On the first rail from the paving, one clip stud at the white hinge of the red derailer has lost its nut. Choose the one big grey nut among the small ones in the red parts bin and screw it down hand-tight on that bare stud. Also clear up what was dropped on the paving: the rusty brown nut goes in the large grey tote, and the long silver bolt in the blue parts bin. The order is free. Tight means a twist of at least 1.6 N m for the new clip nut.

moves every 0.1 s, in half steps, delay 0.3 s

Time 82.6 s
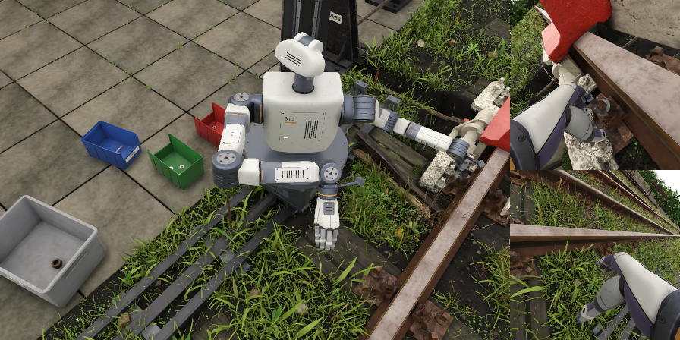C550 R562794432500600500499500400096t515488623i521606624m504606625r487607622l472604602e478746460 L733862550503599488423495437037t515489625i515418626m506456573r490459565l478461558e643815589

Li500496500
L500500498i500499500
Li500501500
Li500501500
L502500498
L505500486e512496494
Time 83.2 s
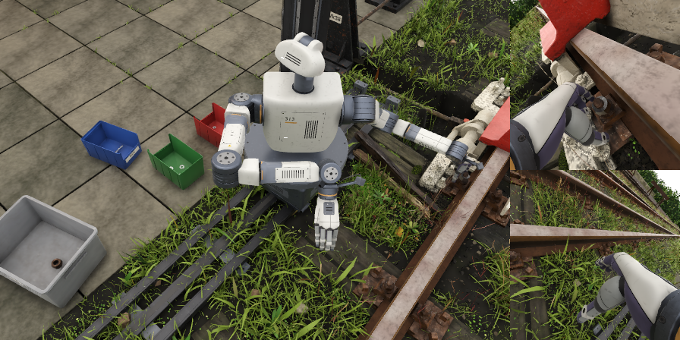C550 R562794432500600500499500400096t515488623i521606624m504606625r487607622l472604602e478746460 L733864550504599488423495437049t515497624i515410625m506456574r490459566l478461559e643815588

L511498472e519496483
L513498465e519498477
L509500466e517502477
L501500468i502505501e511504484
L493500470i502507501e504506488
L483500473i501509501e498506494
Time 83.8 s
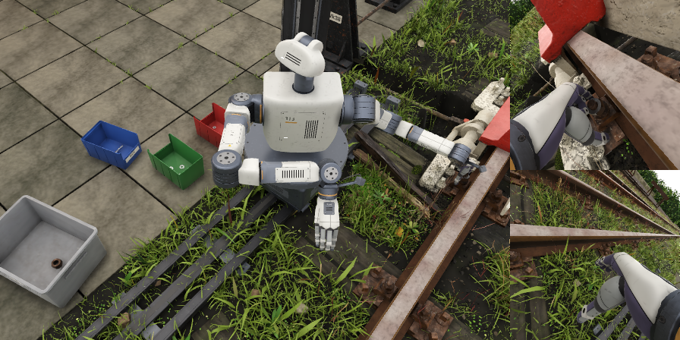C550 R562794432500600500499500400096t515488623i521606624m504606625r487607622l472604602e478745460 L735864545504599488423495436051t515497624i514405624m506456574r490459566l478461559e647815584

L475500479i500511501
L470502491i499511501
L468502501500498500500i498510501
L469504513
L471504521i497501500
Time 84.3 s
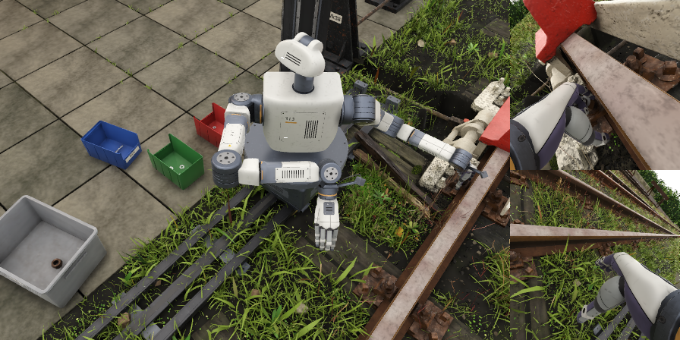C550 R562794432500600500499500400096t515488623i521606624m504606625r487607622l472604602e478746460 L732864538504599487422495437049t515497624i518409625m506456574r490459566l478461559e646816583

L479504529i496497500
L489504532i496494499
L499502534i497491499
L507502534i498488499
L517502529i499485499
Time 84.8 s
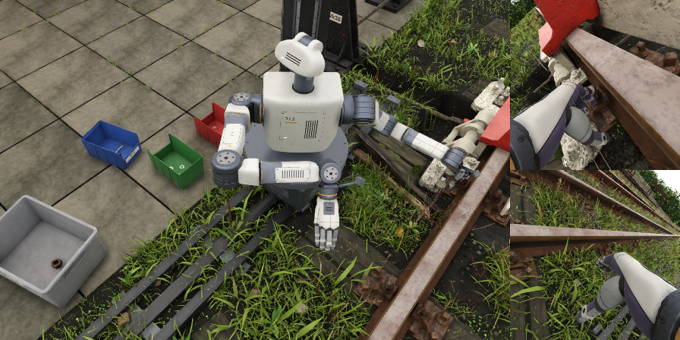C550 R562794432500600500499500400096t515488623i521606624m504606625r487607622l472604602e478746460 L726864541504599487422495437044t515497624i515420626m506456574r490459566l478461559e641817587

L525502523i500483499
L530500509i501486499
L532500501i503492499e524488491
L530500491
L523500485i502504500
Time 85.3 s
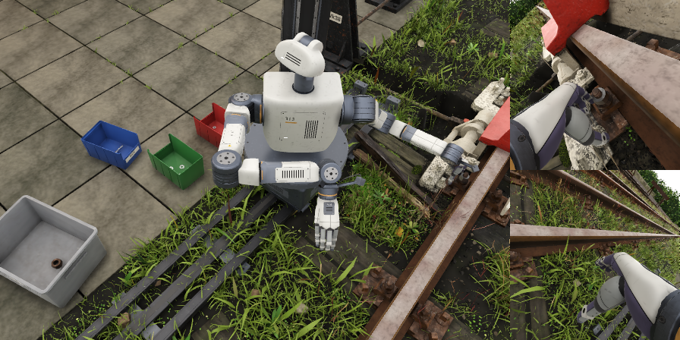C550 R562794432500600500499500400096t515488623i521606624m504606625r487607622l472604602e478746460 L729864548504599488423495436050t515497624i512407625m506456574r490459566l478461559e641816588

L517500477i501506501
L511500474i500507501
L501500470i500508501
L491502472i500507501
L481502477i500508501
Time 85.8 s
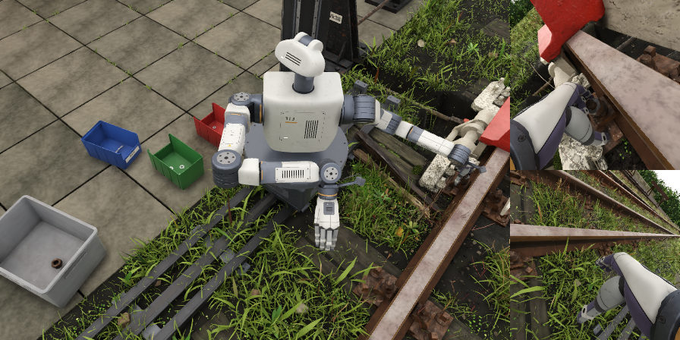C550 R562794432500600500499500400096t515488623i521606624m504606625r487607622l472604602e478746460 L735864544504599487423495436052t515497624i515404624m506456574r490459566l478461559e647815584

L475502481i500511501
L470502491i498511501
L468502503i497509501
L469504513
L473504521i497500500
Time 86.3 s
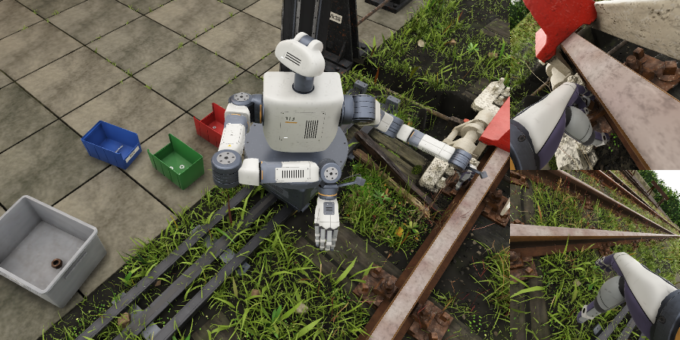C550 R562794432500600500499500400096t515488623i521606624m504606625r487607622l472604602e478746460 L732864538504599487422495437049t515497624i517410625m506456574r490459566l478461559e646817582

L479504529i497496499
L489502532i497493499e485492525
L499502536i498491499
L507502534i498488499
L517502529i499486499
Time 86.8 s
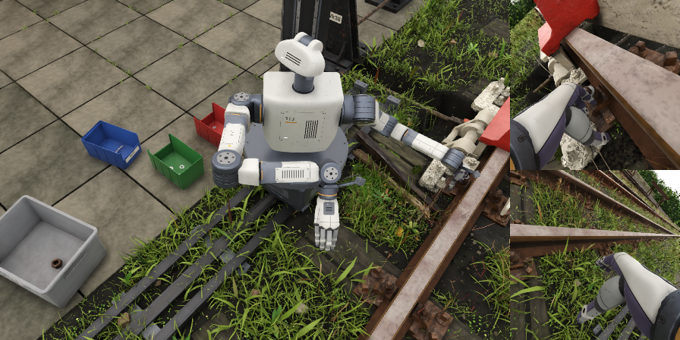C550 R562794432500600500499500400096t515488623i521606624m504606625r487607622l472604602e478746460 L726864541504599487422495437044t515497624i515420626m506456574r490459566l478461559e641817587

L525502521i501485499
L530500509i502488499
L532498501i503493499
L532498491i503497500
L525498483i503501500
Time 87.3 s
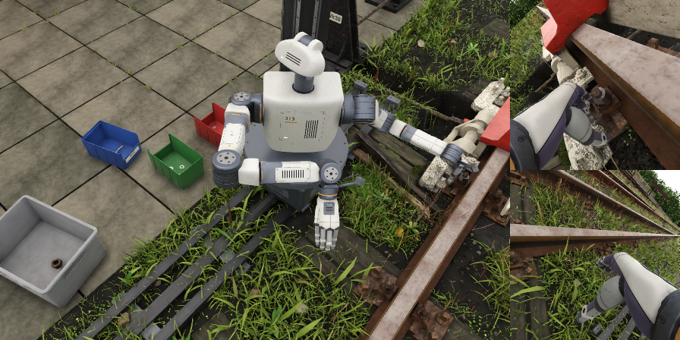C550 R562794432500600500499500400096t515488623i521606624m504606625r487607622l472604602e478746460 L729865548504599488423495436050t515497624i512408625m506456574r490459566l478461559e641816589

L517500477i501505501
L511500476i500506501
L501502472i500506501
L491504470i500508501
L481504475i500509501
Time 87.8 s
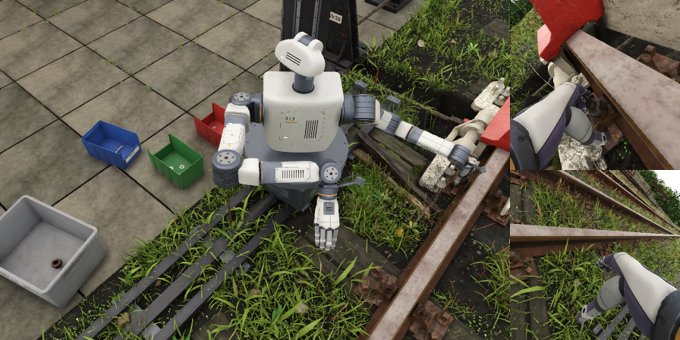C550 R562794432500600500499500400096t515488623i521606624m504606625r487607622l472604602e478745460 L735865544504599488423495436052t515497624i515404624m506456574r490459566l478461559e647815584

L473504481i499511501m500501501e494504504
L470504491i498512501
L466504501i497511501
L467504513
L473504523i497501500m500500499
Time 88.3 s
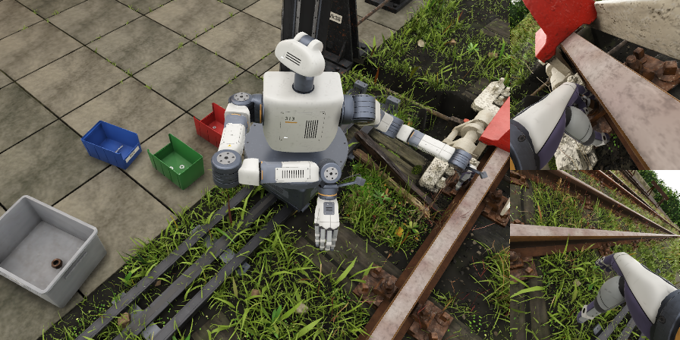C550 R562794432500600500499500400096t515488623i521606624m504606625r487607622l472604602e478746460 L733865538505599487422495437050t515497624i517408625m506457575r490459566l478461559e646816583

L481504529i497497500
L487504533i498494499
L497504534i498491499
L507502534i499488499
L517502529i499486499
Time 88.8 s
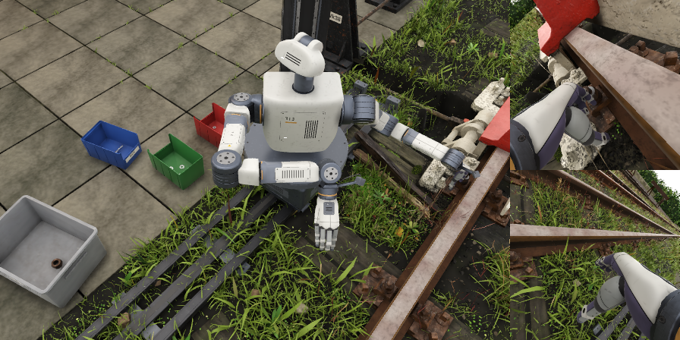C550 R562794432500600500499500400096t515488623i521606624m504606625r487607622l472604602e478746460 L726865541504599487422495437043t515497624i515420626m506457574r490459566l478461559e641817587

L525502521i501483499
L530500511i502486499
L530498501i503491499
L522498497i503497500
L508500500i502502500
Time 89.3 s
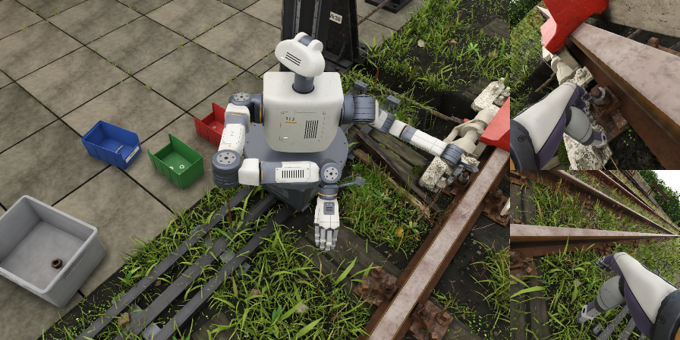C550 R562794432500600500499500400096t515488623i521606624m504606625r487607622l472604602e478746460 L729866548504599488423495436049t515497624i512408625m506457574r490459566l478461559e641816589

Li500506501
Li500506501
Li500506501
Li500506501
hold
L508500494i500507501
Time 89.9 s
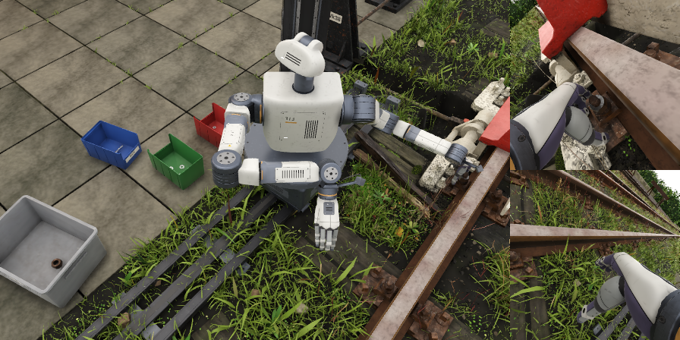C550 R562794432500600500499500400096t515488623i521606624m504606625r487607622l472604602e478746460 L732865548504599487423495436050t515497624i515406625m506457574r490459566l478461559e643816587

L514500487
L515500479i500507500e519494485
L511500476
L507500470i501508500
L501504468i502508501
L491506470i502510501
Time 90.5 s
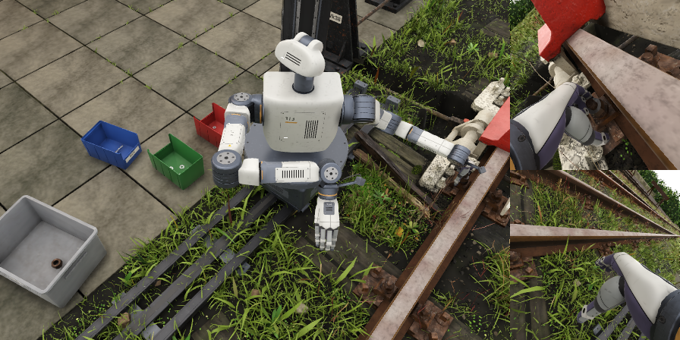C550 R562794432500600500499500400096t515488623i521606624m504606625r487607622l472604602e478745460 L735865546504599488423496436050t515497624i514407625m506457574r490459566l478461559e646815585

L483506475
L477506481i500511501
L474506489
L472506497i498507500m500499500
L472504503
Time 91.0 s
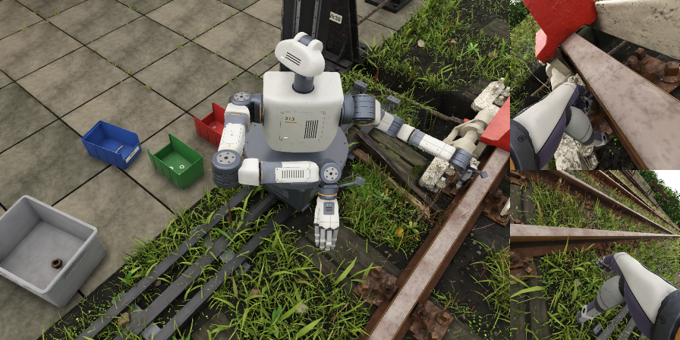C550 R562794432500600500499500400096t515488623i521606624m504606625r487607622l472604602e478746460 L734865539505599488422496437048t515497624i517411626m506457574r490459566l478461559e647816582

L474504511i497500500
L477504517i497496500m500501500
L483504525i497494500m500501500
L489502528i497490499e487494523
L495502528i498489499
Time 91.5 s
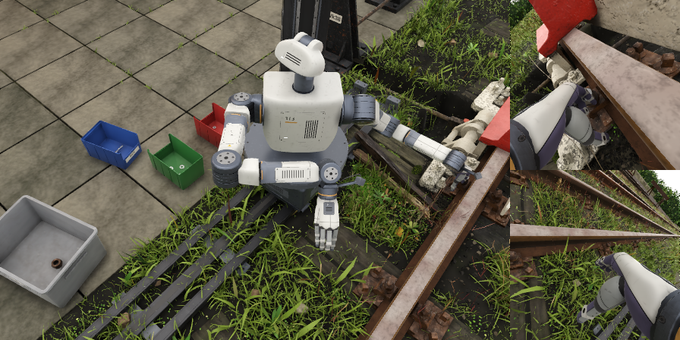C550 R562794432500600500499500400096t515488623i521606624m504606625r487607622l472604602e478745460 L727865539504599487422495437044t515497624i516420626m506456574r490459566l478461559e643818585

L501502528i499488499
L509502528i499485499
L515502527i499482498
L513504523i499477498
L511504518i498470497
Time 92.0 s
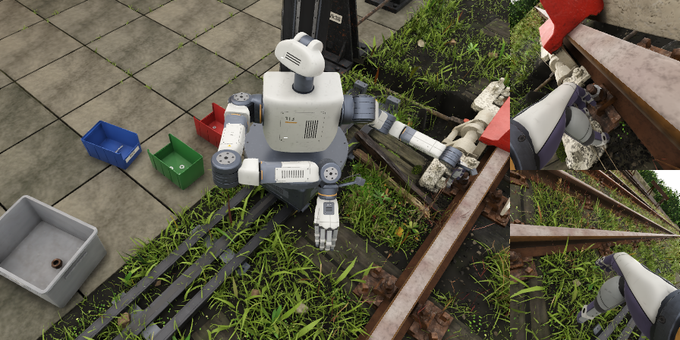C550 R562794432500600500499500400096t515488623i521606624m504606625r487607622l472604602e478746460 L726865544504599487422495437042t515497624i515424626m506457574r490459566l478461559e640816589

Li498465497
Li498461495
Li499458494
Li499455492
Li499453490
Li500453490
hold
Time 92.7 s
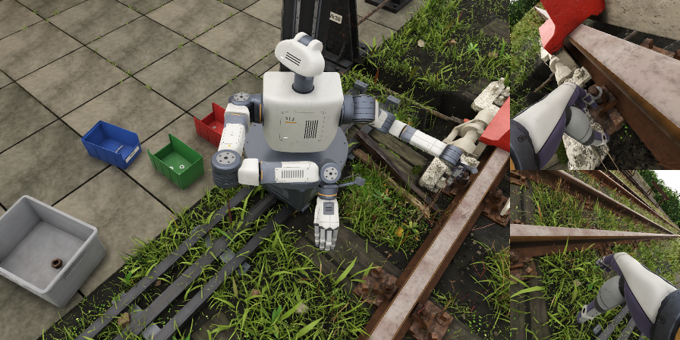C550 R562794432500600500499500400096t515488623i521606624m504606625r487607622l472604602e478746460 L726865545504599487422495437040t515497624i515426626m506457574r490459566l478461559e640816589

Li500452489
hold
hold
Li500452489
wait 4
L501504516
L492502512
L492502506
L496502492
L491498478i500511504
L489492476i499526509
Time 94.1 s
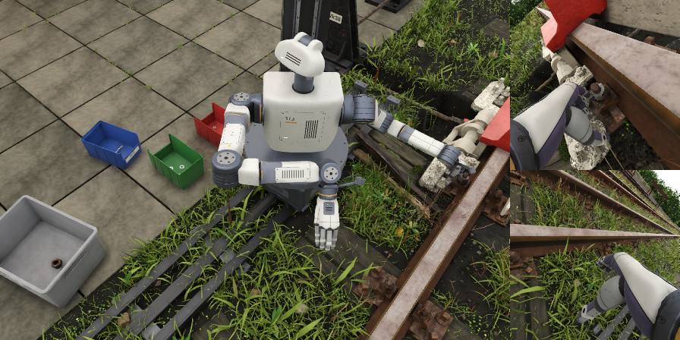C550 R562794432500600500500500400096t515488623i521606624m504606625r487607622l472604602e478746460 L725865546505599488423496436061t515497624i515384618m506457574r490459566l478461559e639817590

L491476484i500529509
L496460488i503530507e512488504
L508450502500494500500i503517502e520484501
L514456505502484500500i501504500e524490491
L522472509504474498500i500496500e527498477
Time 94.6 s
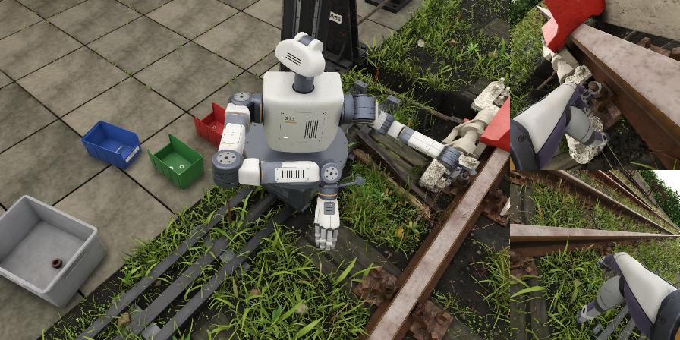C550 R562794432500600500499500400096t515488623i521606624m504606625r487607622l472604602e478746460 L723861542504599487423495436049t515497624i515409625m506457574r490459566l478461559e640817589

L526490511504466496500e529502467
L528500511504462496500i499496500
L528502511504462498500
L531500513506464498500i500499500
L531500513506464496500
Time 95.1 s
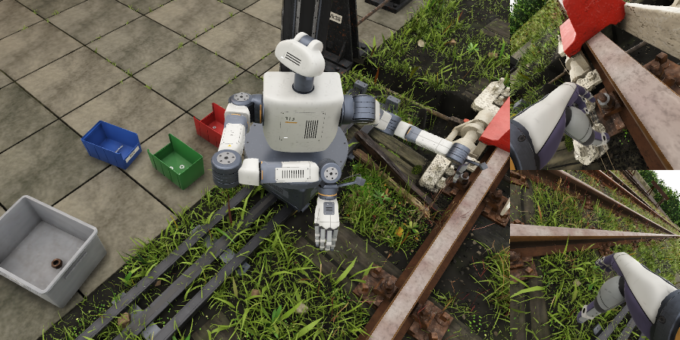C550 R562794432500600500499500400096t515488623i521606624m504606625r487607622l472604602e478745460 L728855544509599491440498420048t515497624i515411626m506457574r490459566l478461559e647816583

L530500511504464496500
L528500511504464496500
L526500509504468498500
L522502509504472498500
L518500507504478498500
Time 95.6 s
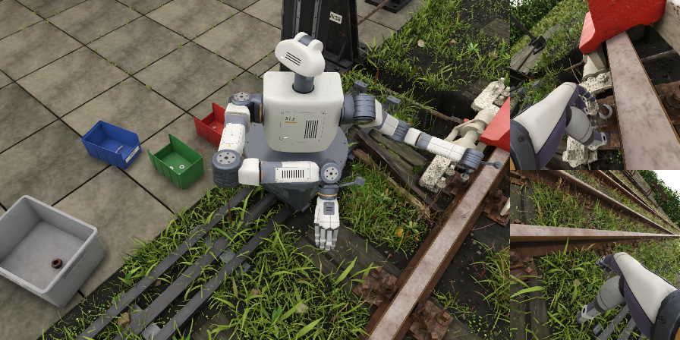C550 R562794432500600500499500400096t515488623i521606624m504606625r487607622l472604602e478746460 L736855548513599498469503405049t515497624i515410626m506457574r490459566l478461559e654816572

L512500506502484498500
L506500502502490498500
hold
L500500500500500500500
hold
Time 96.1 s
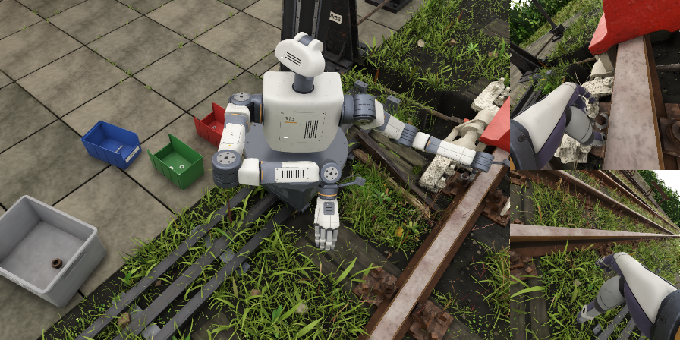C550 R562794432500600500499500400096t515488623i521606624m504606625r487607622l472604602e478746460 L740855549515599503487505401049t515497624i515410626m506457574r490459566l478461559e659814565

hold
hold
hold
L500502498
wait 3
Li500499500m500500501
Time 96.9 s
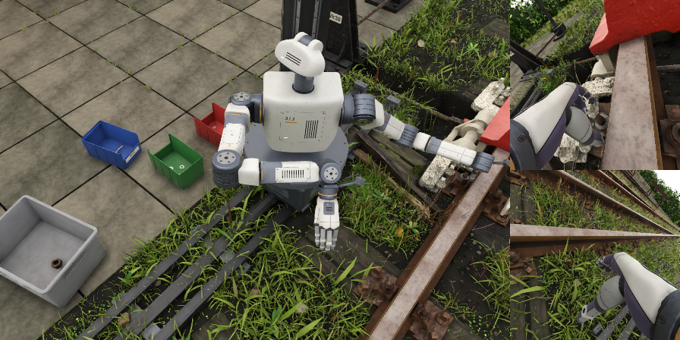C550 R562794432500600500499500400096t515488623i521606624m504606625r487607622l472604602e478746460 L740855549515599503487505401049t515497624i515410626m506457574r490459566l478461559e659814565

Lt500503500i501495500m499499511r500501505l501501501
Lt500509500i504490500m498488533r499499525l502503513
Lt500513499i505490499m498458546r496473550l499491538
Lt501511498i505490498m499446537r496440548l493459547
Lm500456516r498440527l491438529
Lt502505499m500473502r501465505l494447504
Lt502505499i500499500r501486498l499472492
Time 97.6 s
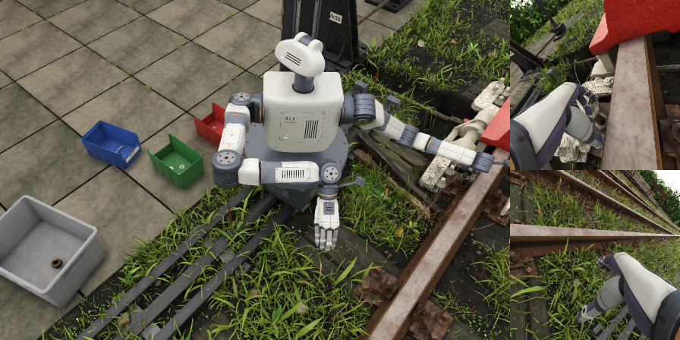C550 R562794432500600500499500400096t515488623i521606624m504606625r487607622l472604602e478746460 L740855549515599504487505401083t514508624i520398625m504421623r487435617l477451599e659814565

Lt503505499r500492499l501490495
Lm500498500
Lt504505498
Lt504503499i500503501m500502500r500501500l500501501
L502514498t502493501i500508501m500506500r500505500l500503502
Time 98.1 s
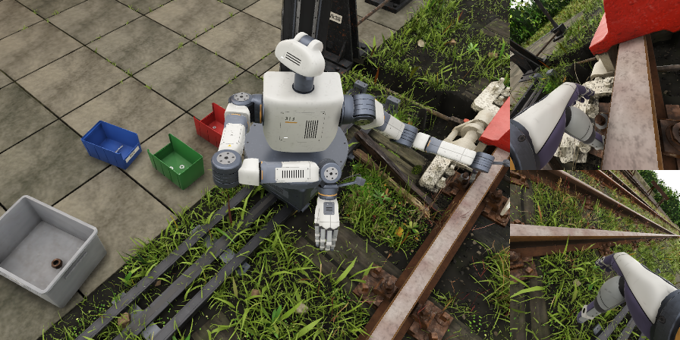C550 R562794432500600500499500400096t515488623i521606624m504606625r487607622l472604602e478746460 L740855549515599504487506401096t513510623i521394624m504394625r487393622l472397603e659814565

L502534498t502491501e498504498
L500548500i500506500m500506500r500505500l500503501
L500548502t500494500i500505500m500506500r500505500l500504502
L500540500t500494500i500506500m500506500r500505500l500505502
L500528500t500494500i500506500m500506500r500505500l500505502
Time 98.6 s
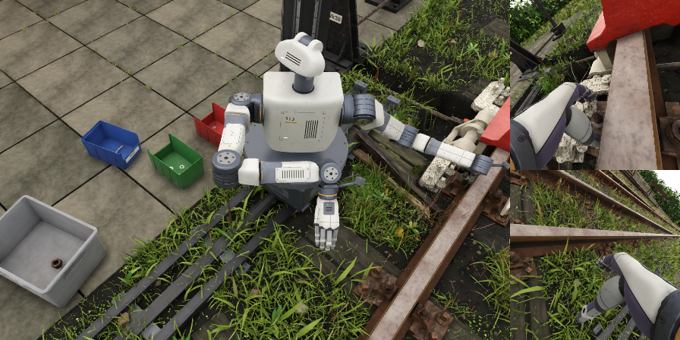C550 R562794432500600500499500400096t515488623i521606624m504606625r487607622l472604602e478746460 L741861549515599503487505401085t515502624i521403625m504400625r487398622l472400605e658815565

L500514500t500493500i500505500m500506500r500505500l500505502
L500506500t500494500i500506500m500505500r500505500l499506501
Lt500495500i500506500m500505500r500505500l499504500
Lt500495500i500505500m500505500r500505500l500503500
Lt500495500i500505500m500505500r500505500l500499499
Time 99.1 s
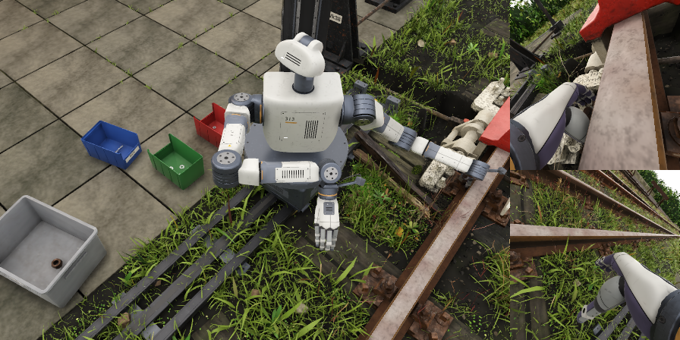C550 R562794432500600500499500400096t515488623i521606624m504606625r487607622l472604602e478746460 L741867549515599503487505401067t515493624i521412625m504409625r487407622l473412609e658817563

Lt500496500i500505500m500505500r500505500l499497498
Lt500496500i500505500m500505500r500505500l499496498
Lt500496500i500505500m500505500r500505500l499492498
Li500505500m500505500r500505500
Lt500497500i500505500m500505500r500505500
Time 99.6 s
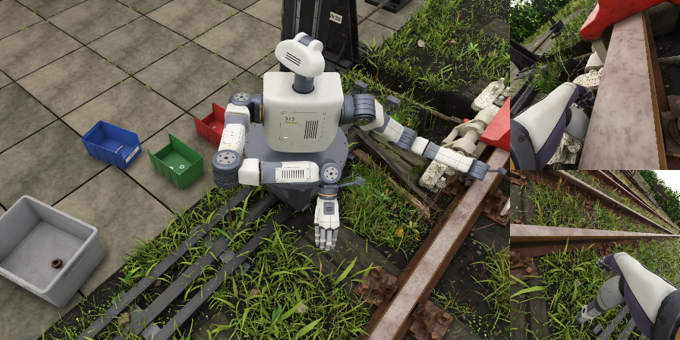C550 R562794432500600500499500400096t515488623i521606624m504606625r487607622l472604602e478746460 L741867549515599503487505401052t515486624i521420625m504417625r487414622l473418611e658817563

Lt500497500i500505500m500505500r500505500
Lt500496500i500505500m500505500r500505500
Li500505500m500504500r500505500
Lt500497500i500505500m500504500r500505500
Lt500497500i500499500m500504500r500505500
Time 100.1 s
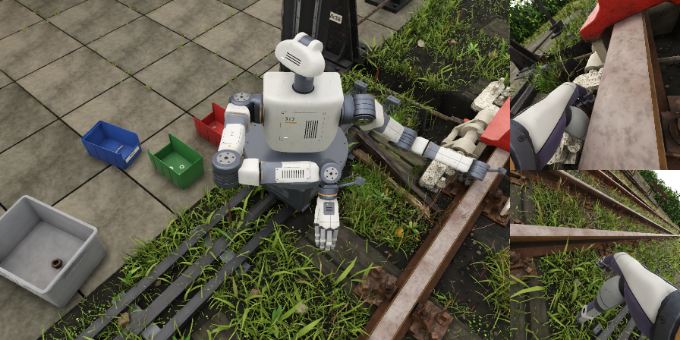C550 R562794432500600500499500400096t515488623i521606624m504606625r487607622l472604602e478746460 L741867549515599503487505401040t515481624i521428625m504425625r487422622l472410609e658817563

Lt500497500i500499500m500504500r500505500
Lt500501500i500501500m500499500r500506500
Lt501486497i500510498m500503499r500506500
Lt503471491i500517495m500508497l500501500
Lt503468489i499518494m500509497
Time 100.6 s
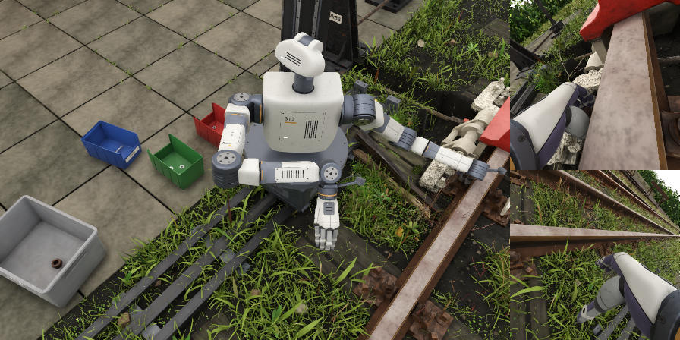C550 R562794432500600500499500400096t515488623i521606624m504606625r487607622l472604602e478746460 L741867549515599503487505401035t515479624i521429626m504428625r488430622l472410609e658817563

L498500502m500510497l500501500
Lt504466487i498517495m501512496l500502501
Lt505463484i498520494m501514496l500503501
Lt506461482i499521493m501514495
Lt506459481i498524492m501517495r500504500l501500500
L498500500500508500500l500499500
